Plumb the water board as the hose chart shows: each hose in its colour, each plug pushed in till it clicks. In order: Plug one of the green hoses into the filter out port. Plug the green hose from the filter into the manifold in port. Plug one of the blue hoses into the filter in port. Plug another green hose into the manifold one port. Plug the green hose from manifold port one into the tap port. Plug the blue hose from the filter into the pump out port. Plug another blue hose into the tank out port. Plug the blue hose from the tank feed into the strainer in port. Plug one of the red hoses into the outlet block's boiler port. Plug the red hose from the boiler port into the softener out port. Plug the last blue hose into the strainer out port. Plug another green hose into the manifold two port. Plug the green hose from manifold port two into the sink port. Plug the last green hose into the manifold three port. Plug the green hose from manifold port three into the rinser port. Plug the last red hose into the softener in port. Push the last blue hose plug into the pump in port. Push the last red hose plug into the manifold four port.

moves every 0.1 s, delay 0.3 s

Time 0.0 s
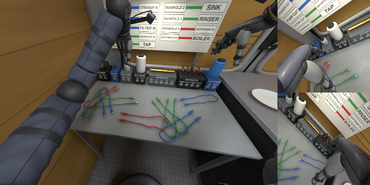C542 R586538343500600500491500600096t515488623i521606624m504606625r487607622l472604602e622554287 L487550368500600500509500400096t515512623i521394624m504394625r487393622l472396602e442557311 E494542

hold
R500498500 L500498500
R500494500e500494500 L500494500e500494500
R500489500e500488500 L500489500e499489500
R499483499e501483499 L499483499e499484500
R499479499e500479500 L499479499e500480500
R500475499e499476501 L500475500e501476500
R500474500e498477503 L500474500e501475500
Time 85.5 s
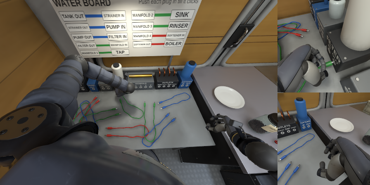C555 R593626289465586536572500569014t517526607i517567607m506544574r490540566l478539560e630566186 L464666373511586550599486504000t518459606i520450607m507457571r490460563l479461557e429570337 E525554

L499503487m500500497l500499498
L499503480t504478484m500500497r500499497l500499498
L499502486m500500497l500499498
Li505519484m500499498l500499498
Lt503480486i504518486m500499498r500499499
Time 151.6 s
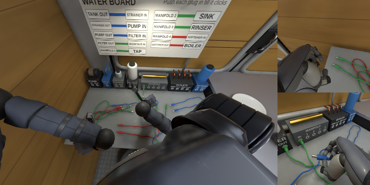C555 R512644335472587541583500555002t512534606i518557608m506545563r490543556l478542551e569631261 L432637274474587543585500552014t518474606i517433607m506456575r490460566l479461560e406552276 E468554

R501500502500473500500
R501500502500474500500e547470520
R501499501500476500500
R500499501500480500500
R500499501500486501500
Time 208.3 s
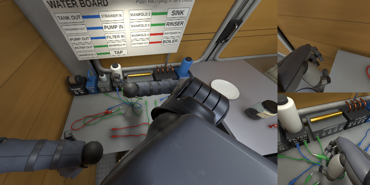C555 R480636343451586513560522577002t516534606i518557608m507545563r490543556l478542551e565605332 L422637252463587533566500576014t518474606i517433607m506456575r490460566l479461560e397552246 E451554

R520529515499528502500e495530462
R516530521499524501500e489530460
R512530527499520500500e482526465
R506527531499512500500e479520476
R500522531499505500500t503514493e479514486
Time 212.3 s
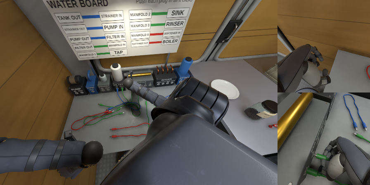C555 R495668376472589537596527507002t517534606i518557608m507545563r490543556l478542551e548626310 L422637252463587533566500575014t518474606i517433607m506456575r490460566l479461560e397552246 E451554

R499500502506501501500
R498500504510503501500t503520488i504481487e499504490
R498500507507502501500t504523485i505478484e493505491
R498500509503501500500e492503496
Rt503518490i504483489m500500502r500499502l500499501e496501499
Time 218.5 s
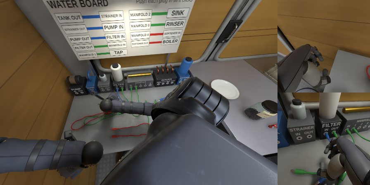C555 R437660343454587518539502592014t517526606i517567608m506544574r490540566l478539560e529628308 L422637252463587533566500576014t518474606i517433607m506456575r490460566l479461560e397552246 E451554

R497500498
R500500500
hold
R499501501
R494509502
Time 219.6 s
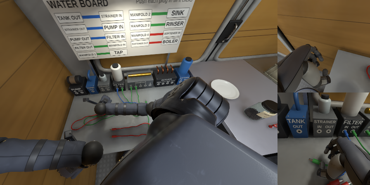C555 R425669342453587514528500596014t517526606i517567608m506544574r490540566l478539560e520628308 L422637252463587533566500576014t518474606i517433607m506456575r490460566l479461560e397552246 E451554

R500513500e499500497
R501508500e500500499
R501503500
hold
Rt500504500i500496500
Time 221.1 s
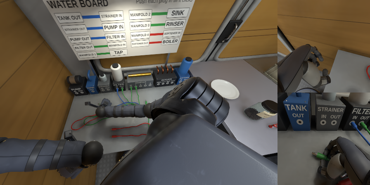C555 R423678342452587514528500596005t518532606i518560608m506544574r490540566l478539560e519628307 L422637252463587533566500575014t518474606i517433607m506456575r490460566l479461560e397552246 E451554

R501473500t501509497i502491496m500500497r500500497l501501497
R505462500500501500500t500505499i499494498m500500497r500500497
R513458500500502500500m500500497r500500497l500500498e510498508
R526461499500503500500t501507497i500492496m500500497r500500497l500500498e520499509
R539467499501505500500t501508496i502491495m500500497l500500498e530501506
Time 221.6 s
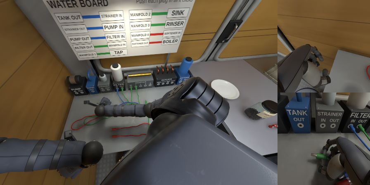C555 R423673342452587514528500596002t518534605i523557607m506544570r490540562l479540556e520628307 L422637252463587533566500575014t518474606i517433607m506456575r490460566l479461560e397552246 E451554

R550475499501507500500t501510495i502489494m500500497r500501498l500501498e538501503
R557481498500507500500t501511494i501488493e544499501
R559483498500507500500t502513493i502487492m500501498r500501499e547496499
R559484498500508500500r500501499l500501499e547493499
R559484498500508500500m500501499e547490499
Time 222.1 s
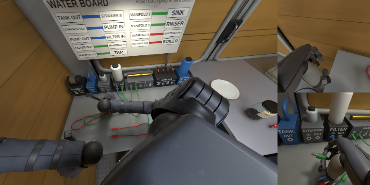C555 R443652342454587518537500593002t517534606i519558608m506544565r490540558l479540552e538627311 L422637252463587533566500575014t518474606i517433607m506456575r490460566l479461560e397552246 E451554

R559484499500508500500r499501499e548487498
R559487500500509499500e549483497
R560491502499510499500e550478495
R560497506499512500500r500502499e550474493
R559502510499514500500e548472491
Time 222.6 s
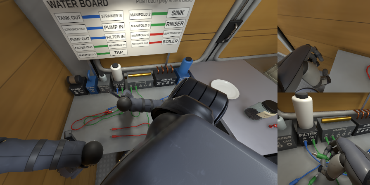C555 R476643341456586525549500587002t518534606i518558608m506545563r490542557l478541551e565621310 L422637252463587533566500575014t518474606i517433607m506456575r490460566l479461560e397552246 E451554

R559508514498516500500e544471488
R558512516497517501500e539470485
R557513516498518501500t501512494i503488493e534471482
R557513516498518501500t501513494i503486493e529474479
R557513516498517501500i500486492e525478475
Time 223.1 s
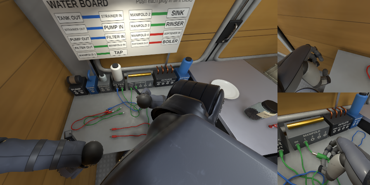C555 R505643345462587531567503574002t518534606i518558608m506545563r490543556l478542551e586608306 L422637252463587533566500575014t518474606i517433607m506456575r490460566l479461560e397552246 E451554

R556513516498517501500e516491463
R556513516498517501500e506506451
R556513516498517501500e500510455
R555513516499517502500e494512464
R551514518499516502500
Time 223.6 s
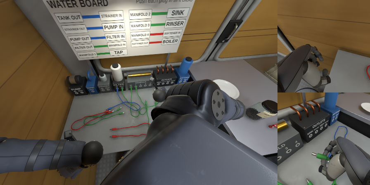C555 R537650354471588538587509548002t517534606i518558608m506545563r490543556l478542551e601596291 L422637252463587533566500575014t518474606i517433607m506456575r490460566l479461560e397552246 E451554

R541517523498513501500
R530519529498510500500
R516519532499506500500e491509524
R505518531499503500500e491508528
R500515527499501500500
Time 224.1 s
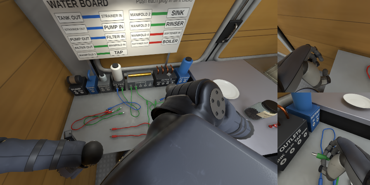C555 R566658365479588542597513520002t517534606i518558608m506545563r490543556l478542551e600601277 L422637252463587533566499575014t518474606i517433607m506456575r490460566l479461560e397552246 E451554

R498512522
R498506512499500499500
Rt503511495i503488493
Rt502510496i502489494
Rt502506498i499493496m500500499
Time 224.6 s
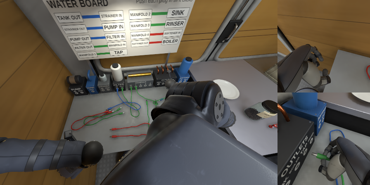C555 R570668381481589541598514514002t517534606i518558608m506545563r490543556l478542551e594606290 L422637252463587533566500575014t518474606i517433607m506456575r490460566l479461560e397552246 E451554

hold
hold
Rt501507497
R499501503496500500500
R497501507490500499500
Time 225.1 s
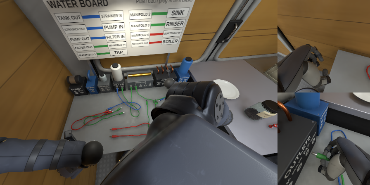C555 R570668381482590541598513514003t518533607i519558609m506545562r490543556l478542551e594606290 L422637252463587533566500576014t518474606i517433607m506456575r490460566l479461560e397552246 E451554

R497500509490500498500
R498500508494501499500m500500501
R499500506
R499499505
R500499504
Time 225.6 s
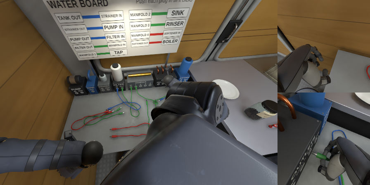C555 R569669383484594530598513512003t519533607i519558609m506545562r490543556l478542551e592606298 L422637252463587533566500575014t518474606i517433607m506456575r490460566l479461560e397552246 E451554

hold
R499500502
Rt501509496i501491495
Rt501510495i501490494
Rt502512494i502489493
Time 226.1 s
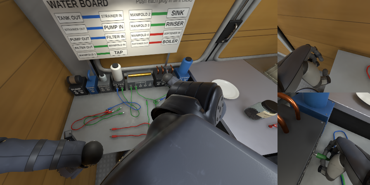C555 R569669386484594530598514511003t518533607i519558609m506545563r490543556l478542551e591606300 L422637252463587533566500575014t518474606i517433607m506456575r490460566l479461560e397552246 E451554

R500500502506500501500t503518490i504483489r500500501e503499494
R500501503517500502500t503523486i505479485
R499500505518500502500
R498499508510500502500t503521488i505479486r500500499
R498498508t502511495i503489494r500500499
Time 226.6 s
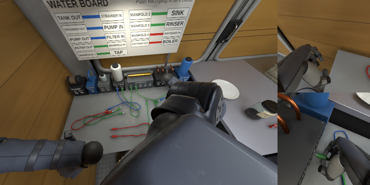C555 R569669386483592536598514512002t518534606i518558608m506545563r490543556l478542551e592607296 L422637252463587533566500576014t518474606i517433607m506456575r490460566l479461560e397552246 E451554

R498498504t501500500i500499500r500500501
R499499498t501498500i499501500r500500501
R501499490t501497501i497501499
R503500487t501508497i501491495m500499510r500497508l501498508
Rt500514494i502486493m500499507r500498505l501498505
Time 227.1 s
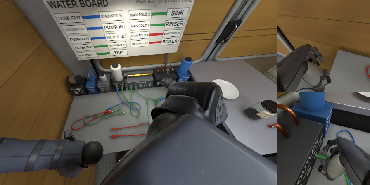C555 R569669388481586548598514513003t517534606i520559609m506545563r490543557l478542551e591608293 L422637252463587533566500576014t518474606i517433607m506456575r490460566l479461560e396552246 E451554

Ri502489494m500500501r499500500l500500501
Rt500513493i502488493m500500497r500500497l500500498
R500500502t501512493i502489493m500500497r500500497l500501498
R499499506t501511493m500500497r500501497l500501498 L500500500
R497498510t502512493i503488493r500501497l500501498e498499512
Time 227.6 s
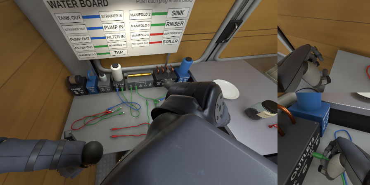C555 R569669385481586548598514514001t518535607i519557608m506544569r490541561l479540555e592608290 L422637252463587533566500576014t518474606i517433607m506456575r490460566l479461560e397552246 E451554

R496497514t503513492i503487492m500501497l500501498 L500500500
R496496515t503516490i502484490r500501498
R496495513t504518489i500483488
R497496507t507520488i504481487
R500498498t508522487i505479486
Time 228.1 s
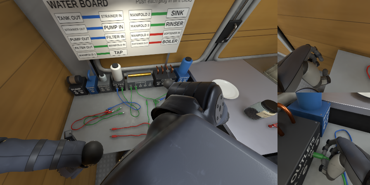C555 R569669387482586547598514513000t516536606i522556608m506544564r490542557l478541552e592608293 L422637252463587533566499575014t518474606i517433607m506456575r490460566l479461560e396552247 E451554

R500498494
Rt506522486
Rt504521485i505480485
R500496500
hold
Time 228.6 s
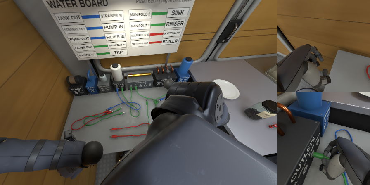C555 R569669385481586548598514513000t517539606i519554607m506545563r490543556l478542551e592608290 L422637252463587533566500576014t518474606i517433607m506456575r490460566l479461560e396552245 E451554

L500500500
R500496501
Rt503519487i504481487m500500501r500500501
Rt502510494i502491494m500498503r500499504l501499503
Rt501498499i500503499m500500506r500498508l501497505
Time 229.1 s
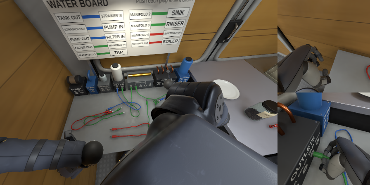C555 R569669385481586548598514513000t517539606i519554607m506545563r490543556l478542551e592608290 L422637252463587533566500576014t518474606i517433607m506456575r490460566l479461560e397552246 E451554

R500497501t501494500i499507500m500499506r500499506l500498504 L500500499
Rt501494500i499506500m500500505r500500502
Ri499505501m500500502r500500502l500500502
R500501498i500501501m500500502
R500500496t500500501m500500502
Rt500505500i501495500m500500504r500499502l501500502
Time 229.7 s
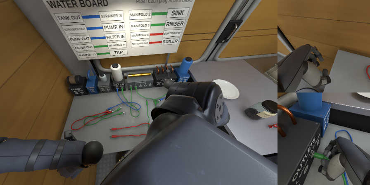C555 R569668386481585548598514514005t517532606i518561608m506543570r490541563l478539556e592608291 L422637252463587533566500576014t518474606i517433607m506456575r490460566l479461560e397552246 E451554

R501500498i501494499
Ri501494500
Rt500497500i500499500
R500500500t501506496i501492495m500500498r500500499l500500499
Rt502515491i503484489m500500497r500500497l500500498
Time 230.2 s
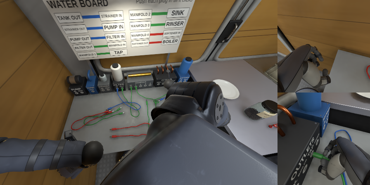C555 R569668385481586548598514514001t518535607i519559608m506543574r490540566l479539559e593608290 L422637252463587533566500575014t518474606i517433607m506456575r490460566l479461560e397552246 E451554

Rt503522486i505480484m500500497l500500497
Rm500500497r500500497
Rt503523485i505478483m500500497r500500497l501501498
Rm500500497r500500497l501501498
R500499503m500500497r500500497l501501498
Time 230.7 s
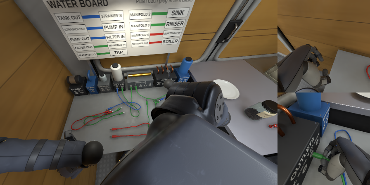C555 R569668385481586548598514514001t518535606i518558608m507544571r490540563l479539557e593608290 L422637252463587533566500575014t518474606i517433607m506456575r490460566l479461560e397552246 E451554

R499499507
R497498512m500500497r500501497l500500498
R496497516
R496497516t505522486i505478484m500500497l500500498
R495494515e499497511
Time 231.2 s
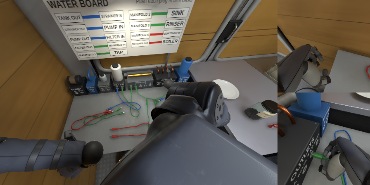C555 R569668385481586548598514513001t517535606i518558609m507544567r491540560l479540554e592608291 L422637252463587533566499575014t518474606i517433607m506456575r490460566l479461560e397552247 E451554

R497494510i505479486m500501498r499501499l500501499
R498495501 L498501502
R499496497
R500496498t505522484i505478484r500501499l500501500
L500500499
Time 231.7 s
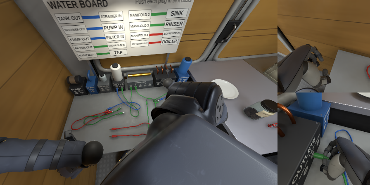C555 R569669387482586548598514512000t515537606i519555607m507544563r490541557l479541551e592608292 L422637252462587533566499575014t518474606i517433607m506456575r490460566l479461560e396552247 E451554

R499496500
R500496500
hold
R500496501t505523484i505478483r500501500
R500496502t505521486i505480485m500500501
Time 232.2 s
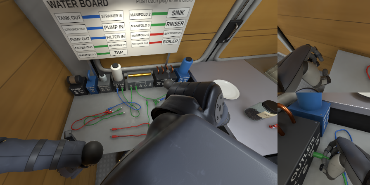C555 R569669385481586548598514513000t516538606i519554608m507545563r490542556l478542551e592608290 L422637252463587533566500576014t518474606i517433607m506456575r490460566l479461560e396552246 E451554

Rt503511493i502490493m500499505r500498502l500500502
Rt502499498i500503498m500499506r500498506l501497505
R499497502t501495500i499507500m500499509r500498508l501496506
R499497502t500495500i498507499m500500506l501498506
Rt501496500i498505500m500500505r500500504
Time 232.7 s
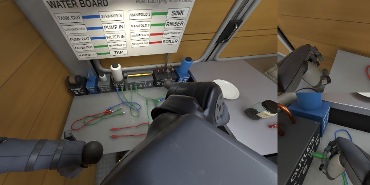C555 R569669385481586548598514513000t517537607i520556608m507544567r490541559l478541553e592608290 L422637252463587533566500576014t518474606i517433607m506456575r490460566l479461560e397552246 E451554

Ri499502500
Rt501500500i500499500
R500501498t500501500
R500502496
R500502496t500505500i501495500
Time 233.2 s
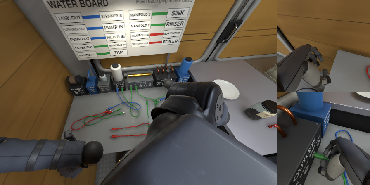C555 R569668386481586548598514514007t518531606i518563608m507543574r490540566l479539559e592608291 L422637252463587533566500576014t518474606i517433607m506456575r490460566l479461560e397552246 E451554

hold
R500501500i501495500
Rt500497500i500495500
Rt500506496i501492496m500500498r500500499l500500499
Rt502516491i503485490m500500497r500500497l500500498
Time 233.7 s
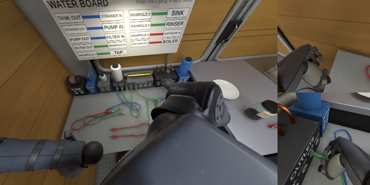C555 R569669385481586548598514514001t518535607i519558608m507543575r490540566l479539559e593608290 L422637252463587533566500575014t518474606i517433607m506456575r490460566l479461560e397552246 E451554

Rt503520488i504483487m500500497l501500497
Rt503521487i504481486m500500497r500500497
Rt503522486i505480485m500500497r500500497l501500497
R500498502m500500497r500500497
R500498505m500500497r500500497l500500498
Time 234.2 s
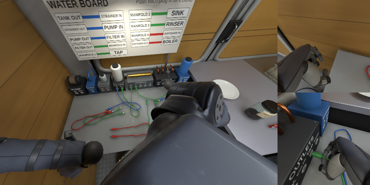C555 R569670384481586548598514514000t518537605i519554607m507543571r490540563l479539557e592608290 L422637252463587533566500575014t518474606i517433607m506456575r490460566l479461560e397552246 E451554

R498497509i505480485m500500497r500500497l500500498
R497496514
R496495519m500500497r500501498l500501498
R496495519
R496495517
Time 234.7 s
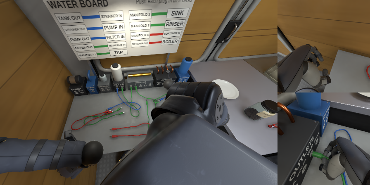C555 R569670386481586547598514513000t517538605i519555607m507543566r491540558l479539553e592609292 L422637252463587533566499575014t518474606i517433607m506456575r490460566l479461560e397552247 E451554

R498495511i505479485m500501498r499501499l500501499e501497507
R500496502e505495498
R501497497
Rt504521486r500502499l500501500
hold
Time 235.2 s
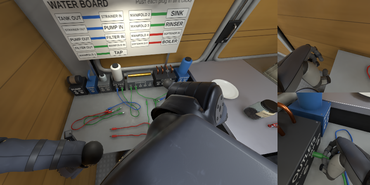C555 R569670387482586548598514513000t517538605i519555608m507544563r490541557l479540551e591609293 L422637252463587533566499575014t518474606i517433607m506456575r490460566l479461560e397552247 E451554

R500498498
hold
R501498499t503518488i504481486m500500501r500500501 L500500500
Rt502508496i502492493m499499505r500499502l501498502
Rt500495500i499506499m499499506r500499505l500499504
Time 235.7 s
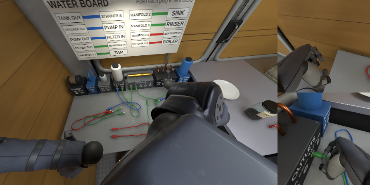C555 R569670385481586548598514514000t517539605i519554608m507544563r490543556l478542551e592608290 L422637252463587533566500576014t518474606i517433607m506456575r490460566l479461560e397552246 E451554

Rt500490502i498511500m500498508r500498505l500499505
Rt500489502i498511500m500500503l500499504
R500500499t500493501i499506501m500500502r500500502l500500502
R499501500t500498500m500501503r500500502l500500502
Rt500501499r500500502
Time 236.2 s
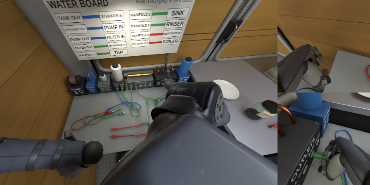C555 R570669385481586548598514514009t517529607i518564608m506543571r490541562l478540556e593608291 L422637252463587533566500576014t518474606i517433607m506456575r490460566l479461560e397552246 E451554

R499500500i500499500r500500502
Rt500501500m500500501r500500502l501500501
R501494494
R504486483r500499501
R507480474r500499501l500499501
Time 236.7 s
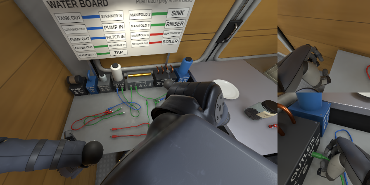C555 R569669385481586548598514514011t517528606i517566608m506543574r490541565l478540558e593608290 L422637252463587533566500575014t518474606i517433607m506456575r490460566l479461560e397552246 E451554

R508475468e516484474
R507474469t500498500i500502500
R506478473e505494471
R504486483e497504475
R502494493e496504488
